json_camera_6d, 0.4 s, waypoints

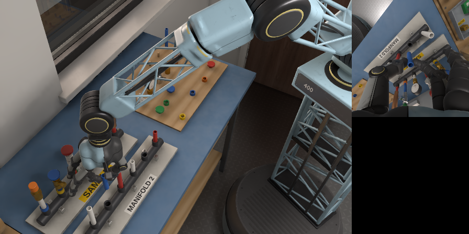R -213 175 1083, -9 67 74, -96 15 -25, 8, tips 0 -17 175, 30 95 176, 0 14 178, -30 94 176. Base. Camera 1154, 2 -66 -75
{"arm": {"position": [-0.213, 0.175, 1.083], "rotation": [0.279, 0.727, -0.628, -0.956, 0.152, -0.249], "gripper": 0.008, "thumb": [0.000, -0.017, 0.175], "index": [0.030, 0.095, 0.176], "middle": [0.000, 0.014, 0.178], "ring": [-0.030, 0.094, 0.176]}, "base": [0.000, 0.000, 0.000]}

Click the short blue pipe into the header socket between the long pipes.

{"arm": {"position": [-0.217, 0.220, 1.113], "rotation": [0.279, 0.725, -0.630, -0.956, 0.146, -0.255], "gripper": 0.000, "thumb": [0.000, 0.010, 0.161], "index": [0.030, 0.095, 0.176], "middle": [0.000, -0.027, 0.152], "ring": [-0.030, 0.094, 0.176]}, "base": [0.000, 0.000, 0.000]}
